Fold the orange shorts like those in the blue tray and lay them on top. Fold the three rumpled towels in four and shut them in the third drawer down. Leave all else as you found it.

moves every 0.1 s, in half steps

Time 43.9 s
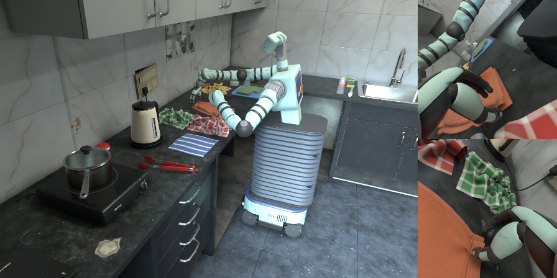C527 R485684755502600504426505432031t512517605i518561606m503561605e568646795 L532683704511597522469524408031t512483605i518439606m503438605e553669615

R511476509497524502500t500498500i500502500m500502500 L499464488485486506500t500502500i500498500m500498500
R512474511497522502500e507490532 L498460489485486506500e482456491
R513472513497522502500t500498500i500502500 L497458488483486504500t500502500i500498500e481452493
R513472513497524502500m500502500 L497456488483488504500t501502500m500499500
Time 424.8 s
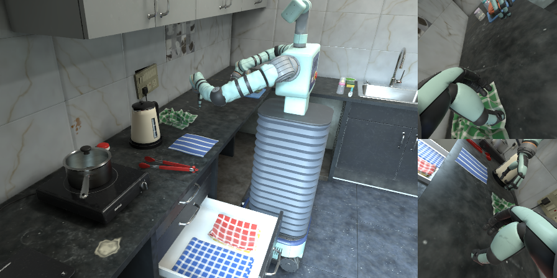C527 R543662730500600500421500439039t513514604i518566605m503565605e625597771 L493662683500600500495500400040t513487604i518435605m503434605e517618593

hold
hold
hold
hold
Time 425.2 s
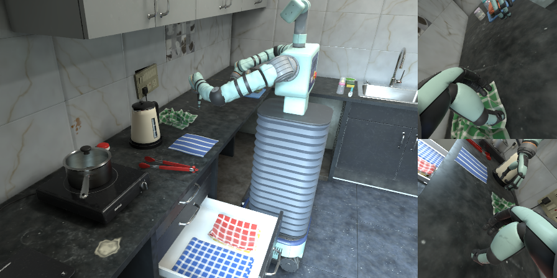C527 R542662731500600500421500439039t513514604i518566605m503565605e625597771 L492662683500600500495500400040t513487604i518435605m503434605e517618593

hold
hold
R480502494500508500500t500499500m500501500 L492502493500492500500
R456506491500514500500 L482506489502484499500t500501500i500499500m500499500
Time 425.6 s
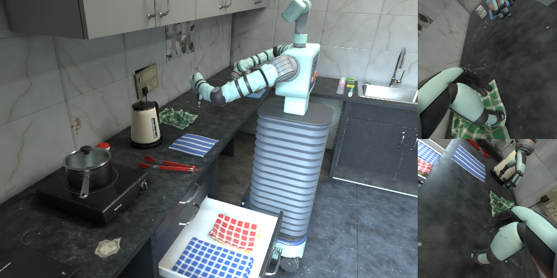C527 R539663730500600500418500442039t513513604i518566605m503566605e623598771 L491663682500600500500500400040t513487604i518435605m503434605e517618592

R443510487501516502500 L475510485503480501500
R433510484501518502500t500499500i500501500m500501500 L473512484501480502500
R426510483499518503500 L471512480501482502500
R420512484499516503500t500499500i500501500 L468512479503482501500t500501500i500499500m500499500
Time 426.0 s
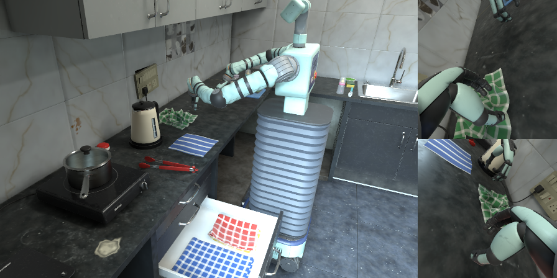C527 R523666727500600499412499453041t513512604i518566605m503567605e611603766 L484666679500600501514501401041t513488604i518434605m503434605e517620590

R417514483502516504500 L467512480503480501500
R415514482502518504500t500499500i500501500m500501500 L467516480501480502500t500501500i500499500
R417516483502518504500 L467516480501480502500t500501500
R422516483502518504500t500499500i500501500m500501500 L467516480501480502500t500501500i500499500m500499500
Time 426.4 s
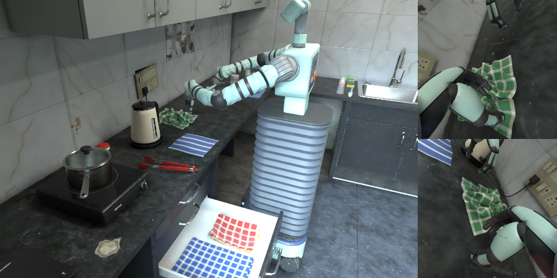C527 R504670724499600499406498465043t513512604i518567605m503567605e596608757 L476670675499600502530502405043t513488604i518433605m503433605e518621589

R429516484501518502500t500499500 L470516483501482502500
R439518486501518502500t500499500i500501500m500501500 L475518485503482501500t500501500i500499500
R451518490500518504500t500499500 L479518488503480501500
R463518491502516504500 L483520492501482502500
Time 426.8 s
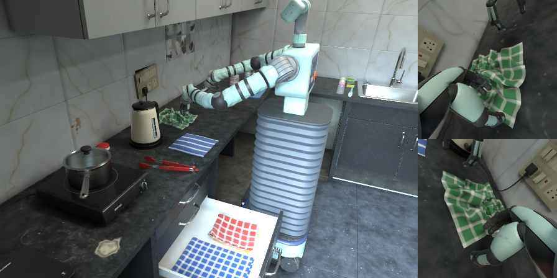C527 R491675722498600499403497478044t513511604i518568605m503568605e584612746 L470675672499600503543504410044t513489604i518432605m503432605e519623588

R472522493502510504500 L489522494501488502500
R480528496 L491526495
R485532496501504502500 L491530495500498500500
R489534494 L492532497500498500500
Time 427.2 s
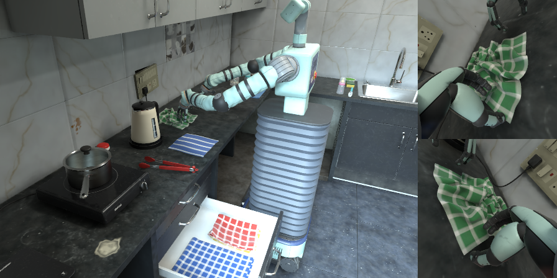C527 R486682721497600499402497482045t513511604i518568605m503568605e579615738 L467682671499600504547504412045t513489604i518432605m503432605e520625591

R491534495501502502500 L495532498501496502500
R492530497501502502500 L495530498
R494524496501502502500 L497526497
R497516497501502502500 L498518496500498500500
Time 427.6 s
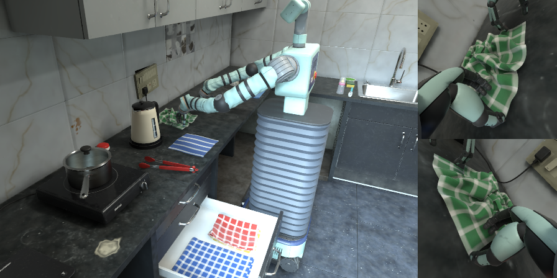C527 R484689720496600499402496483045t513511604i518568605m503568605e576619730 L465689671498600504548504413045t513489604i518432605m503432605e522627594

R499508498 L502508499
hold
hold
hold
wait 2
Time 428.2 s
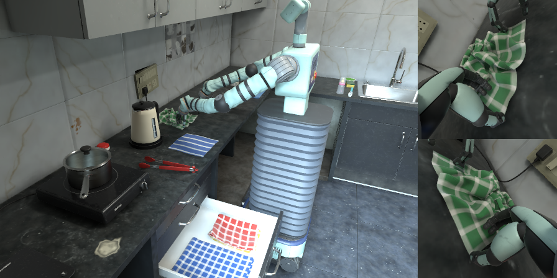C527 R483690720496600499401496483045t513511604i518568605m503568605e575619727 L465690671498600504549504413045t513489604i518432605m503432605e522628595

R507494501 L503496501
L503496503
R506494499
hold
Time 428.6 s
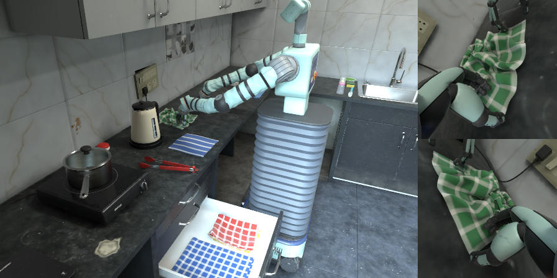C527 R484690721496600499401496483045t513511604i518568605m503568605e576619728 L465690671498600504549504413045t513489604i518432605m503432605e522628595

hold
hold
R504504498 L502504499
R504508498 L502514499
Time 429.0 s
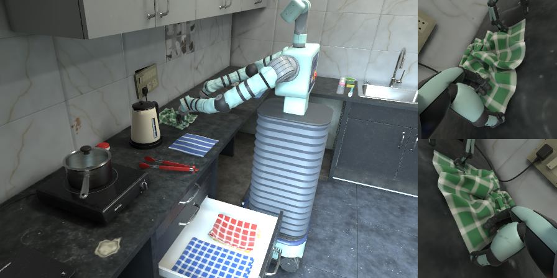C527 R484691721496600499401496483045t513511604i518568605m503568605e576620728 L465691671498600504549504413045t513489604i518432605m503432605e522628596

R504508498 L502518499
R504504500 L504516498
L504510498
hold
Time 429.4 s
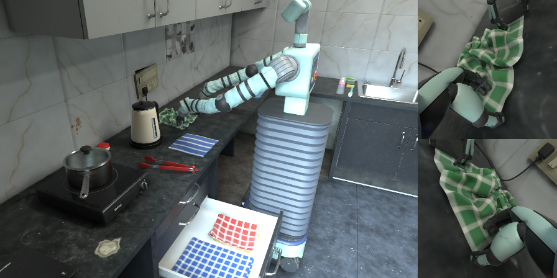C527 R484692721496600499401496484045t513511604i518568605m503568605e575620726 L465693671498600504549504413045t512489604i518432605m503432605e523628598

R502500499 L504506498
R500502500
L502506499501500502500t501501501
R502498499 L504504498
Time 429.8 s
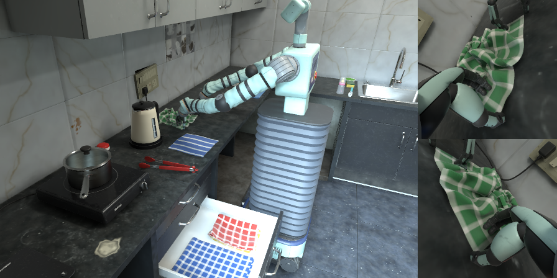C527 R484693721496600499401496483045t513511604i518568605m503568605e575620725 L465693672498600503549504413045t513490604i518432605m503432605e523628598

R502500499
hold
R504498498 L503504497
R504500498t500501500 Lt500499500i500501500m500501500
R502500499t500505500i500497500m500498500 L504502498t500496500i500503500m500502500
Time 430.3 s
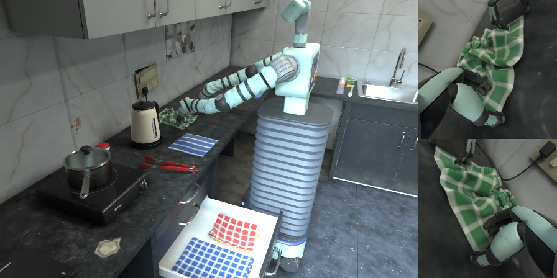C527 R484693721496600499401496483045t513510604i518568605m503568605e575621724 L465693671498600503549504413044t513489605i518432605m503432605e523628598

Rt501510499i499494499m500497499 Lt500491499i499506500m500503500
R502502499t501518498i499489499m500494499 Lt501483497i499511499m500506499
Rt502524495i499486497m500492498 L501504502t502477495i499514497m500508498
R502500499t500497501i500503501m500500501 Lt500502500i500497500m500499500
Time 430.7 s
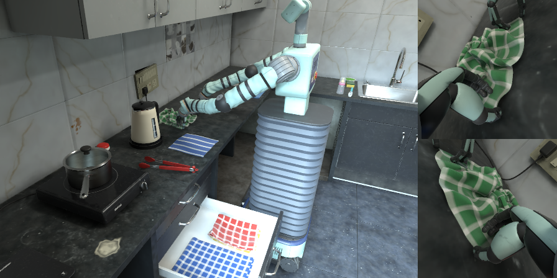C527 R483694721496600499401496483023t513524603i517557604m503563604e574621722 L465694671498600503549504413024t513477603i517443604m503438604e523628598

Lt500511502m500497501
R504498500 Lt499517503i501490502m500495502
Rt499489501m500504501 Lt499516502i501495501m500497501
Rt499490501m500503501 Lt499515501i500499500m500499500
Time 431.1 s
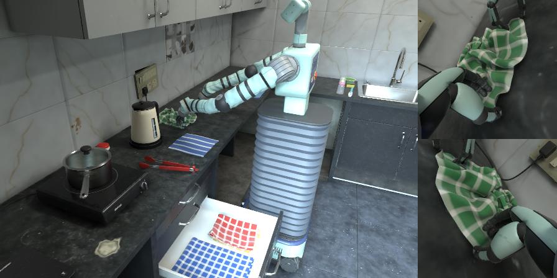C527 R483693721496600499401496484033t513519604i517565606m503564605e574620722 L465693672498600504549504413034t513482604i518435606m503435606e523628598

Rt499490501m500503501 L503504497t500514501
Rt499490501 Lt500512500
Rt499493501i500498500m500500501 Lt500504500i500502500m500502500
Rt499494500m500499500 Lt500495500i500503500
R504500500 Lt500488498i500506499m500504499
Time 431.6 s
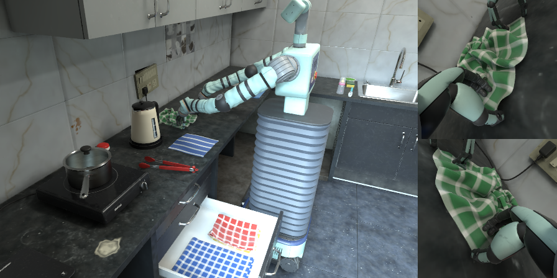C527 R483693720496600499401496484037t513514605i517564606m503565606e574620722 L465693672498600504549504413038t513487605i517436605m503436605e523628598

Rm500498500 L502504499t501481496i500509498m500505498
R504502500t500501500i500498500m500497500 Lt500485497i500507499m500504499
R503502501t501506499i500495499m500498499 Lt501486497i500506499m500504499
Rt501517497i500489497m500495498 Lt499511503i500495502m500499502
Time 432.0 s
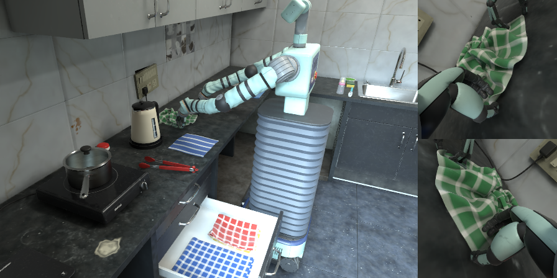C527 R483693721496600500401496483038t513511605i517561605m503563605e574620722 L465694672498600504549504413015t514471602i517445604m503441604e523628599

R504500500t502527494i500485496m500493498 L503502501t499513503i500492502m500497502
Rt502525494i500487497m500493499 Li500491502
Rt501511498i500494499m500495500 Lt499511502i501494501m501497501
R504498498t499500501i500499501m500496500 L505506496t499512501i501496500
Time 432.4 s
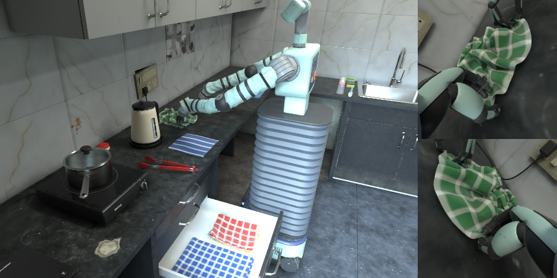C527 R483694721496600499401496484004t514534600i517548602m503556603e574620722 L465693672498600504549505413025t513476603i518438606m503439605e523628599

Rt499496502i500500501m500498501 Lt499512502
R504500498t499495502i500501501 Lt499513502
Rt499495502i500501501m500499501 Lt499513502i500501500
Rt499495502i500501501 L502506495t499514501i499503500
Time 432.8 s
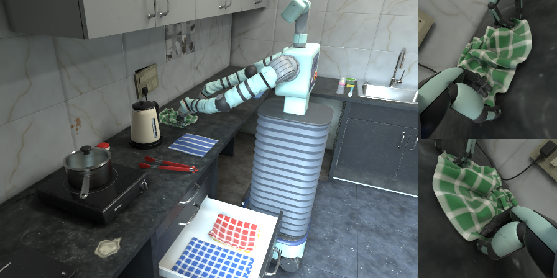C527 R483694721496600499401496483008t513530602i517548604m503553604e573620721 L465693672498600504549505413029t513479604i518435606m504438606e523628599

R504502498i500501501 Lt500514501m499499500
Rt500496501i500501501 L504506494t499507501i500503500m499502500
Rt500495501i500504501m500502501 Lt500499500m500502499
R504502498t500492501i500508501m500505501 L503506497t501492499i500505499m500504499
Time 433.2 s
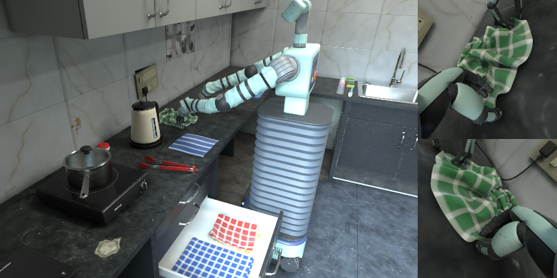C527 R483694721496600499401496483009t513529603i517549605m503553604e573620720 L465693672498600504549504413029t513481604i518439606m503439606e523628599

Rt500490502i500511501m500507502 Lt501486497i500508498m500505498
Rt500491501m500507501 Lt501488497m500504499
R504502500t500491501i501507500m500506501 L501504502t500491498i500503499
Rt500491501i501505500m500505501 Lt500499500
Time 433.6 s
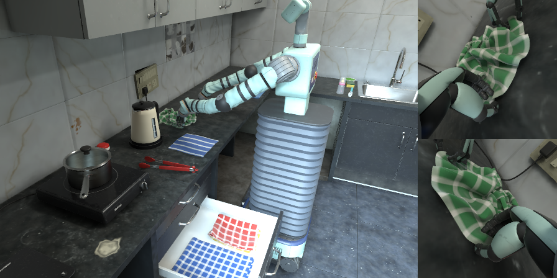C527 R482694720496600500401496483022t513524603i517559605m503558604e573620720 L465694672498600504549504413012t514470602i518447604m504444604e523628599

Rt500491501m500504501 Lt499503501i500498501m500500501
Rt500490501i499500500 L504502498t499504502i500497502
Rt500490502i500498500 Lt499505502i500497501
Ri500498500m500503502 Li500497501
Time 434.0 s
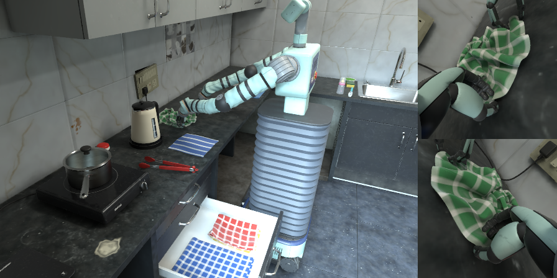C527 R482693720496600499401496484028t513520604i518561605m503561605e573620720 L465694672498600504549505413013t513471603i518446604m504444604e523628599

L502504499m500500501
R507502501t500497501i500498500m500499501
Rt500502500m500499500 L502506499t500505502m500499501
R504502500t500510498i500494499m500496499 Lt499507502i500498501m500498501
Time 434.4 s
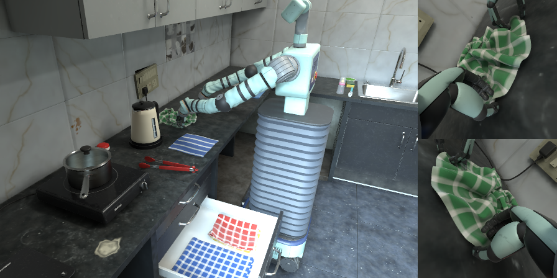C527 R483693720496600500401496484027t513519605i518558605m503561606e573620721 L465693672498600504549505413014t513471603i518445605m504445605e523628599

Rt501516496i500491498m500494498 L501504497t499508502i500497501m500497501
R502502499
Rt499495501i500504501m500500501 Lt500510501
L503504497t499511501i500497500m500498500
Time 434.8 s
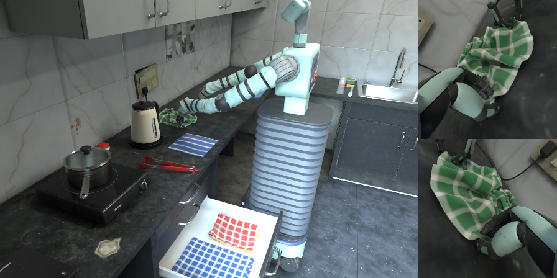C527 R483694720496600499401496484013t513528603i518554605m503555604e573620721 L464693673498600504549505413018t514474603i518443605m504443605e523628599

R504500500m500503502 L505502496t499512501
Rt500496501i500501500 Lt499506501i500499500m500499500
Rt500496501i500499500m500501501 Lt500497500i500504499m500502500
R504502500 L502504499t501489498i500509498m500505499
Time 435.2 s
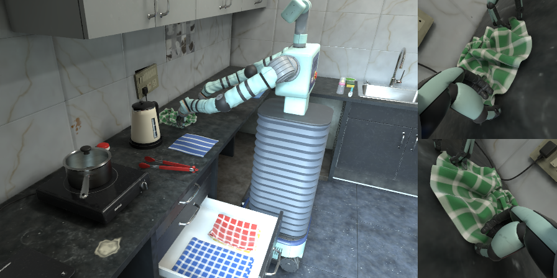C527 R482693720496600500401496483018t513525604i518557605m504556605e573620720 L465693672498600504549504413021t513477604i518444605m504443605e523628599

Rt500495501 Lt501481494i500513496m500507498
Rt500498501i500498500m500499501 Lt502477492i499514496m500507498
Rt500504499i500496499m500499500 Lt502483493m500505498
R504502500t501512497i500492498m500497499 Lt501492497i500505499m500503500
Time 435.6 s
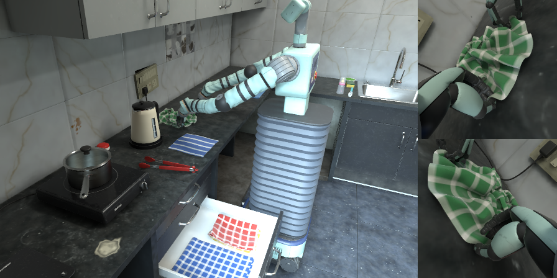C527 R482693721496600499401496484016t513525604i518554605m504554604e572620719 L465694672498600504549505413000t514464600i517453603m504450603e523628600

Rt501517495i499490497m500496499 L502500499t500495499i500504500
R505500497t501513496i499493498 L500502500t500499500i500502500m500500501
Rt500505499i500497499 Lt499501501i500500501
Rt500502500i500498500 Lt499501501m500499501
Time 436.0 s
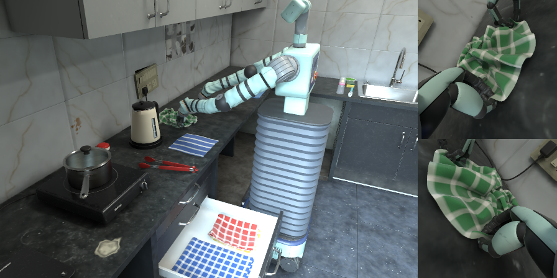C527 R482694720496600500401496483001t514535601i517549603m504551603e572620719 L464694673498600504549505413001t514465602i517454603m504450603e523628600

R504500500 Lt499503501i500498501
Rt500501500 Lt499505502i500495502m500498502
R504502498t499499501i500499500m500500501 Lt499508502i501494502m500497502
Lt499505502i501496501m500499501
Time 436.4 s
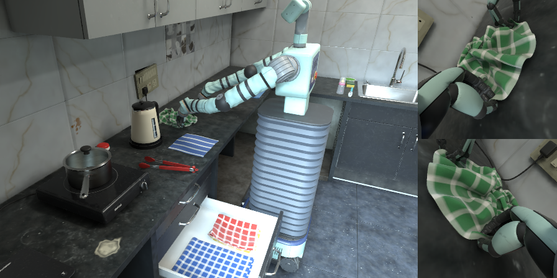C527 R482694720496600500401496483002t514534602i517548604m504550603e572620718 L464694673498600504549505413005t513468603i517452604m504450604e523628600

Rt500504499i500497499m500498501 L502504499t500501501i500499501
R503500501t500504499 Lt500496499i500502499m500501500
Rt500502500i500498500 L502504499i500503499
R504502500t500503499i500497499 Lt501494499i500504499
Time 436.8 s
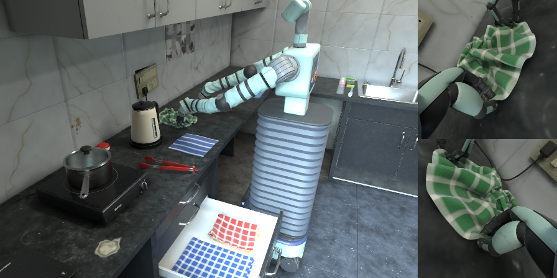C527 R482694720496600500401496484001t514534603i517548604m504548604e571619717 L464694672498600504549505413003t513467603i518453604m504450604e523628600

Rt500508497i500494498m500498500 L503502501t501489496i500506498m500503499
R504502498t501511495i500492497m500497499 L501502502t502483493i499510496m500505498
Rt502518492i499488495m500494498 Lt502479490i499513494m500507497
R504500500t502521490i499485494m500494498 Lt503479489i499514494
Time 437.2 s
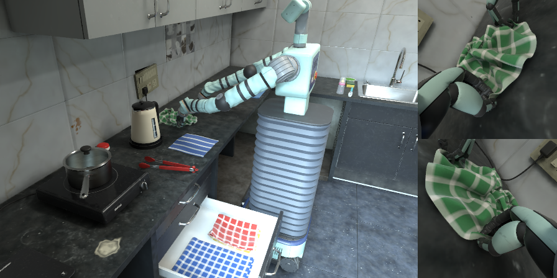C527 R482694720496600500401496483000t514535603i517548604m503547603e571619716 L464694673498600504549505413000t513464602i517455603m503453603e523628601

Rt502522488i499484493m500493497 L503502501t503478488i499514493m500507497
R503500501t503523487i499483492 L501504502t503478488i499515493
Rt503524487i499483492m501493497
Rm501493497 Lt501478488i495511495m501506498
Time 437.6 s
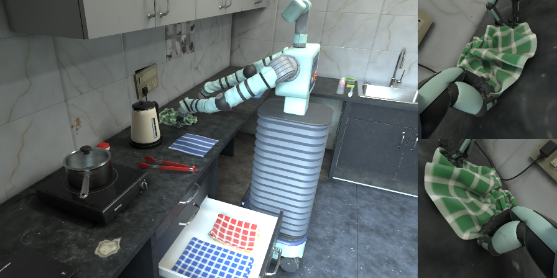C527 R482694720496600499401496484000t515536603i519547604m503546603e570618715 L464694673498600504549505413000t515463602i521458603m503455603e523628601

Li496512494
Ri498483492 Lm501506498
Lt502478488i496513494
Rm501493497 Li501516492
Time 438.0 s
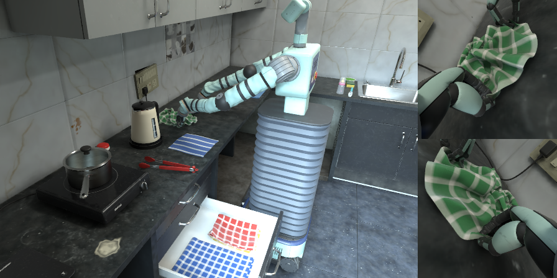C527 R482694720496600499401496484000t514536603i518547604m503546604e570618715 L464694673497600504549505413000t513462602i517456604m504453604e523628601

R504500498 Li501516492
Lm500509496
hold
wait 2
Lt503479488
